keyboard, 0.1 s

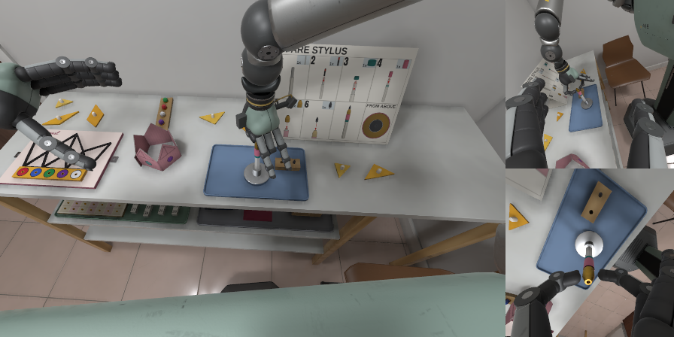R 16 457 382, 0 100 0, 53 0 -85, 23, tips 0 -22 129, 23 101 131, 0 19 130, -23 99 132. L -246 242 263, 93 36 3, -13 40 -91, 126, tips 0 76 145, 23 -74 147, 0 -74 147, -23 -74 147. Camera 604, 0 83 56, 100 0 0

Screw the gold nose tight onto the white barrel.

R> w1 q11
